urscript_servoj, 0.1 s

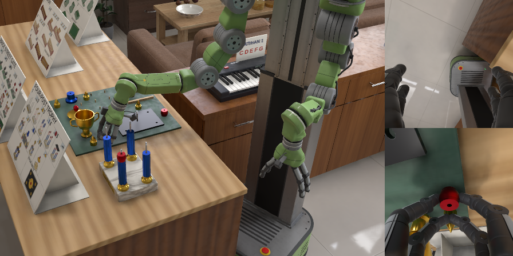R joints 33 4 17 74 155 84 68, 511 -482 795, 33 -24 -91, 58 81 0, 23, tips 18 -19 147, 18 20 147, -18 6 145, -18 -5 145. L joints 10 -34 61 87 119 149 -161, 384 252 908, 0 0 -100, 0 -100 0, 126, tips 18 74 147, 18 -74 147, -18 -74 147, -18 74 147. Torso joints 760. Base. Camera 1532 731 1956, -65 -49 -58, -63 78 4
servoj([0.5748, 0.0729, 0.2901, 1.2951, 2.7002, 1.4667, 1.1949]) # right
rq_move(208) # right
set_thumb([0.018, -0.019, 0.147]) # right
set_index([0.018, 0.020, 0.147]) # right
set_middle([-0.018, 0.006, 0.145]) # right
set_ring([-0.018, -0.005, 0.145]) # right
servoj([0.1786, -0.5990, 1.0610, 1.5131, 2.0745, 2.6038, -2.8165]) # left
rq_move(0) # left
set_thumb([0.018, 0.074, 0.147]) # left
set_index([0.018, -0.074, 0.147]) # left
set_middle([-0.018, -0.074, 0.147]) # left
set_ring([-0.018, 0.074, 0.147]) # left
set_torso([0.760])
set_base([0.000, 0.000, 0.0000])

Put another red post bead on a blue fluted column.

servoj([0.5744, 0.0704, 0.2943, 1.2997, 2.6972, 1.4747, 1.1921]) # right
rq_move(238) # right
set_thumb([0.018, -0.005, 0.141]) # right
set_index([0.018, 0.000, 0.139]) # right
set_middle([-0.018, -0.011, 0.137]) # right
set_ring([-0.018, 0.012, 0.136]) # right
set_base([0.000, 0.000, 0.0001])
